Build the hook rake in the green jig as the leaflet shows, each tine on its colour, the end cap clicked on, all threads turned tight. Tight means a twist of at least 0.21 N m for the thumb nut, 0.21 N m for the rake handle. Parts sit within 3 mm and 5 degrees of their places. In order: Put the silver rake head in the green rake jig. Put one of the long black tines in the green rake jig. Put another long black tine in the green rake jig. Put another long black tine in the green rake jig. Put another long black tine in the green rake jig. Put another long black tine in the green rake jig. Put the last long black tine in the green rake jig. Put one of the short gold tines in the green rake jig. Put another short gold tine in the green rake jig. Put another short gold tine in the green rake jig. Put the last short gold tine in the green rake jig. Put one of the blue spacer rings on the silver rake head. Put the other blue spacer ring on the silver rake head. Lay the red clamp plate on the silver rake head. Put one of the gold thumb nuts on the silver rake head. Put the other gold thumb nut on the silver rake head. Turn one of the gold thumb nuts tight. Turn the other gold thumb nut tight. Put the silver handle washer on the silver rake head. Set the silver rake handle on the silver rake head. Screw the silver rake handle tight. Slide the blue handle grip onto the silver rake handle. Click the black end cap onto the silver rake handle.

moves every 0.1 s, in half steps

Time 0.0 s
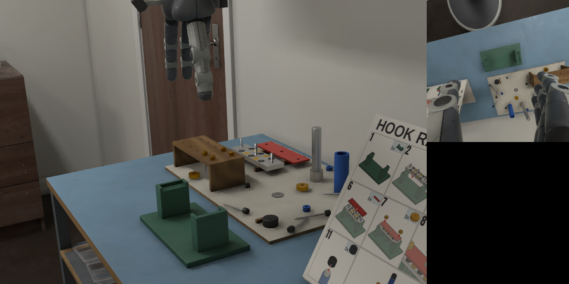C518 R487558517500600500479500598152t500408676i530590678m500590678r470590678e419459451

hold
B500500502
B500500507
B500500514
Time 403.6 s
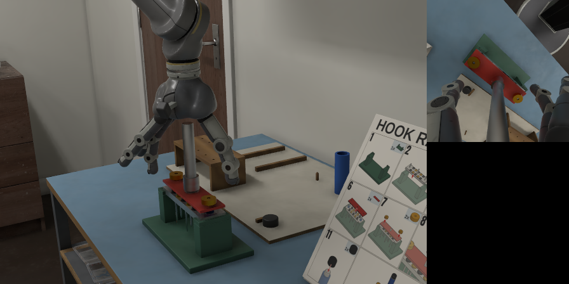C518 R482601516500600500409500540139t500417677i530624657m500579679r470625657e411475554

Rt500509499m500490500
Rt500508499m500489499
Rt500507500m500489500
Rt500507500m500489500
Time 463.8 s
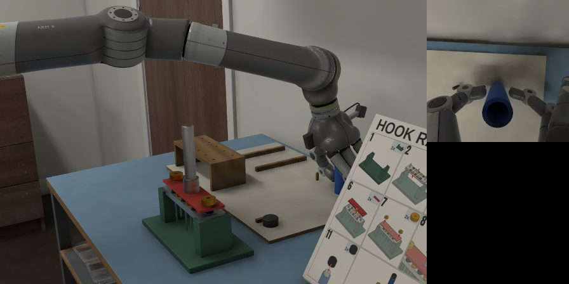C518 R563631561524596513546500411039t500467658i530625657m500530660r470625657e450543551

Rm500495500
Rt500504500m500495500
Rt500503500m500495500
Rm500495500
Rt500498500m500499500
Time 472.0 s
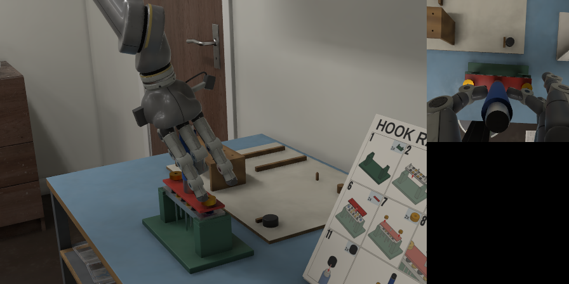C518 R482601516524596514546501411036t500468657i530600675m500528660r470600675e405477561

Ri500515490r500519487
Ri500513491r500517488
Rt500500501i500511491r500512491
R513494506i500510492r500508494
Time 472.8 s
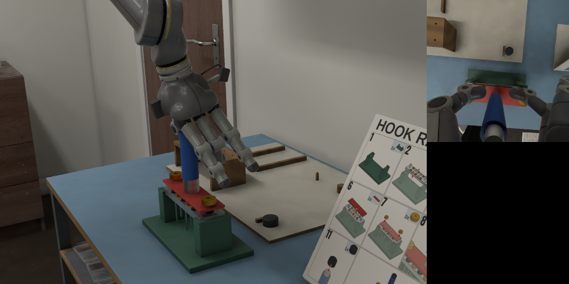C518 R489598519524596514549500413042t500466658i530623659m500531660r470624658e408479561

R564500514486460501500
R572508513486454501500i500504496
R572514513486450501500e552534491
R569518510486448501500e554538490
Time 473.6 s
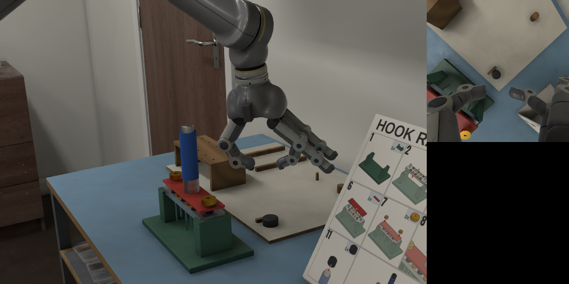C518 R518605525512599508594491468042t500466658i530622660m500532660r470625657e430495555

R546550507490450502500
R532554505492450504500
R519558502492450504500
R498558499493450505500
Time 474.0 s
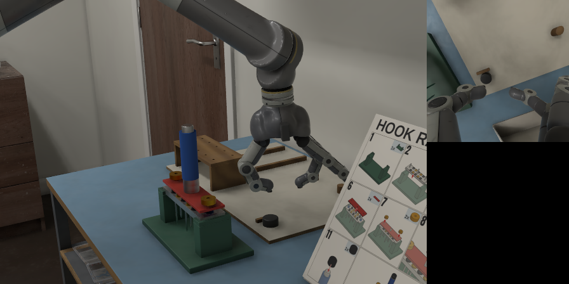C518 R527619526505600504599494512042t500466658i530622660m500532660r470625657e440505551

R477554497493450505500e513518497
R468542495495458503500
R468528495496468505500
R475516495497480503500
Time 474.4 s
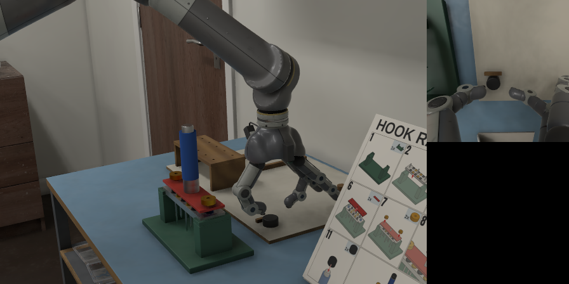C518 R521629525500600500590499544042t500466658i530622660m500532660r470625657e442507550

hold
hold
hold
R500502500
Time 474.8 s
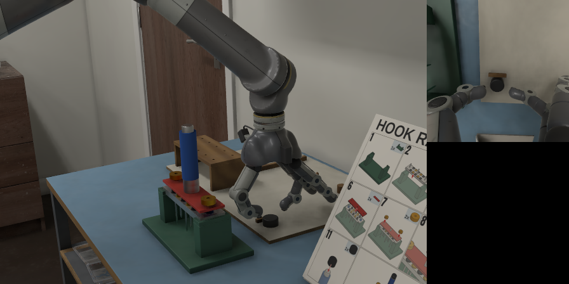C518 R520629524500600500589500546042t500466658i530622660m500532660r470625657e441506550

R499516502
R497530503
R497530503
R497522500
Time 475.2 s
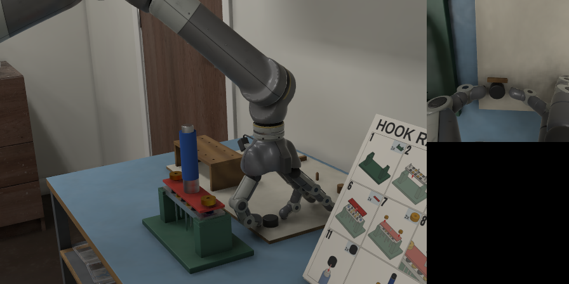C518 R520635525500600500589500546042t500466658i530622660m500532660r470625657e442509550

R498510499
hold
R500502500
hold
Rt500505500i500503497m500496500
Rt500506500m500495500
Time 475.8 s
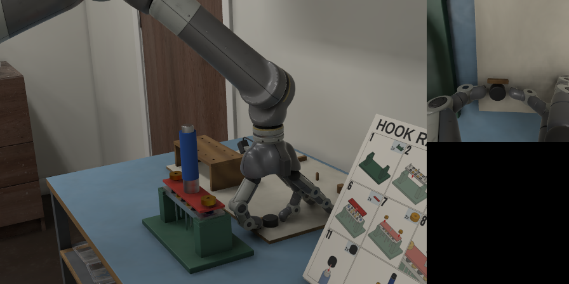C518 R520635525500600500589500546039t500468658i530621660m500530660r470625657e443510550

hold
Rt500504500m500495500
Rt500503500m500495500
hold
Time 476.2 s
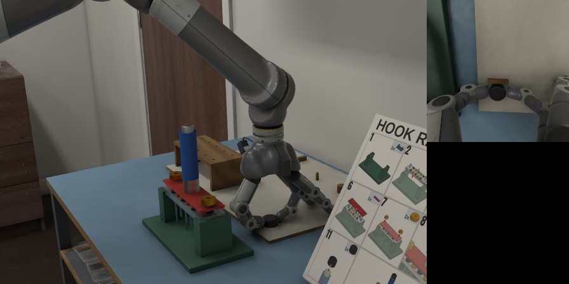C518 R519635525500600500589500546029t500472658i530621660m500524660r470625657e443510550

Rt500498500m500499500
Rt500500499i500502498m500498499r500498502
Rt500502498i500499501m500495497r500493506
Rt500504498i500494505m500494497
R500500500i500492506r500493506
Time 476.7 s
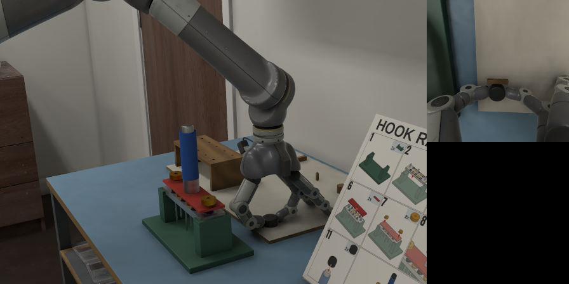C518 R520636525501600500589499546028t500472657i530619662m500523659r470620661e443509550

Rt500505499i500491507m500493498r500492506
Ri500491507r500492506
Rr500492506
Ri500492505r500492506
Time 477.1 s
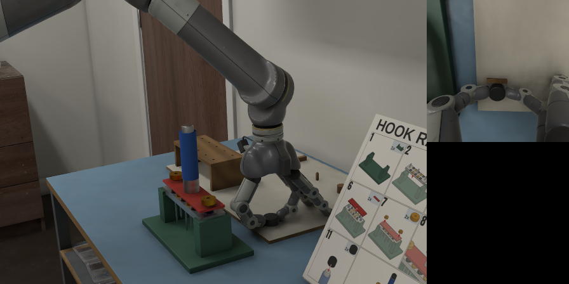C518 R520635525502600501589498546027t500473657i530614666m500523659r470614666e442509550

Rr500492505
R497496497
R497488497
R498484499r500493504
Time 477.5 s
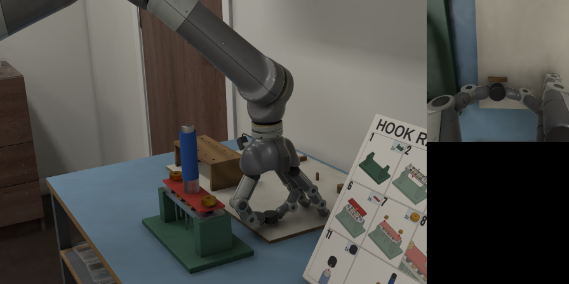C518 R520633525501600501589498546027t500473657i530605672m500523659r470607670e442507550

R502480501r500492504
R513478503
R526476503i500505497r500494503
R530460504r500494503e503502497
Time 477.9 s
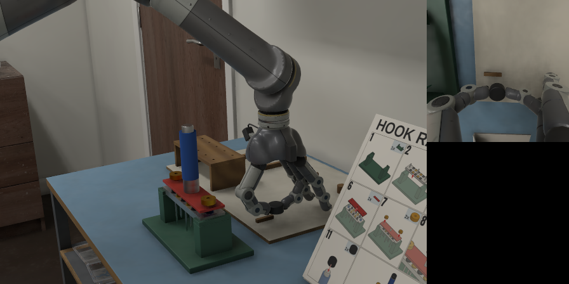C518 R523628526500600500589500546027t500473657i530603673m500523659r470599674e442507549

R526436503e495486496
R507414501e481458495
R485402493e467438496
R466402491e456430500
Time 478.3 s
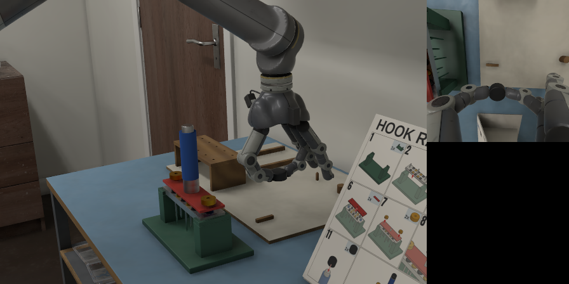C518 R524611525501600500589499546027t500473657i530606671m500523659r470595676e438499549

R454406490e449428499
R446410490e441426496
R439414486e438430493
R433420484502500501500e432430491
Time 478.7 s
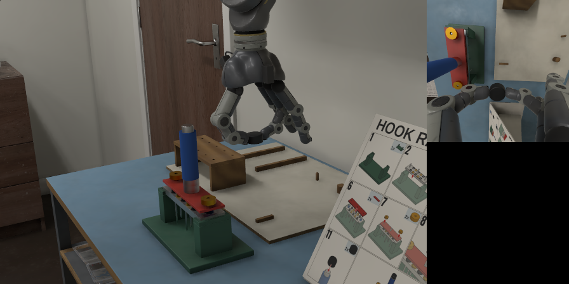C518 R511589522502600501589498546027t500473657i530606671m500523659r470595676e425482548

R427428484
R417436484
R410448483
R412470482
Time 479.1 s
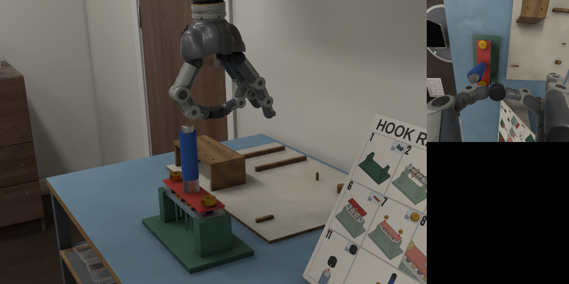C518 R493576518502600501589497546027t500473657i530606671m500523659r470595676e407466543

R419492482e439462483
R444510490
R467520496
hold
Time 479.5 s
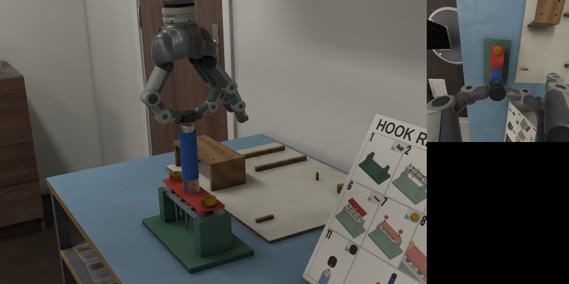C518 R482577516502600501589498546027t500473657i530606671m500523659r470595676e398461540

R496506499
hold
R500500500
hold
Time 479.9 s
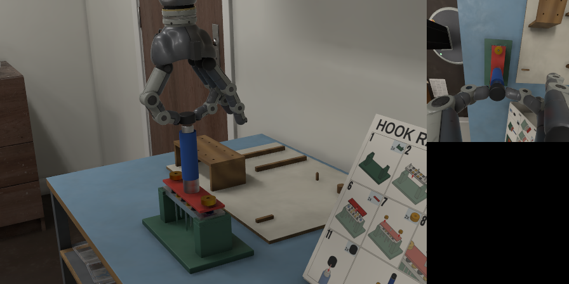C518 R482578516501600501589499546027t500473657i530606671m500523659r470595676e398461540

hold
R500506500
R500510500
R500510500
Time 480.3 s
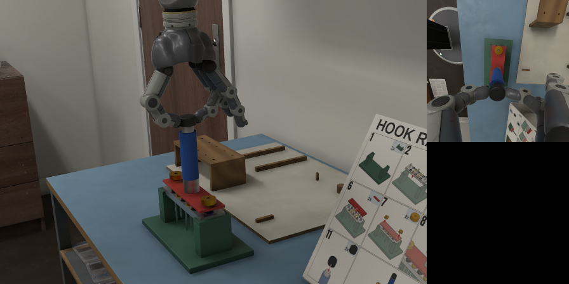C518 R482579516501600501589499546027t500473657i530606671m500523659r470595676e399461541

R497508500
hold
R500502500
hold
